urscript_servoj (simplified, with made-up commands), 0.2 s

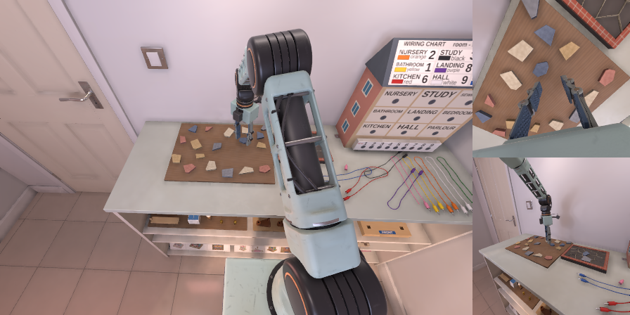R joints -16 52 -6 77 7 52 47, 614 123 74, -1 0 -100, -64 -77 0, 50. Torso joints 437. Base. Camera -4 137 707, 62 2 -78, 3 -100 0
servoj([-0.2761, 0.9101, -0.1132, 1.3422, 0.1195, 0.9007, 0.8226])
rq_move(163)
set_torso([0.437])
set_base([0.000, 0.000, 0.0000])

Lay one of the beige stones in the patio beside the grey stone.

servoj([-0.3206, 0.9457, -0.0284, 1.2643, 0.0435, 0.9374, 0.6113])
set_base([0.000, 0.000, -0.0001])
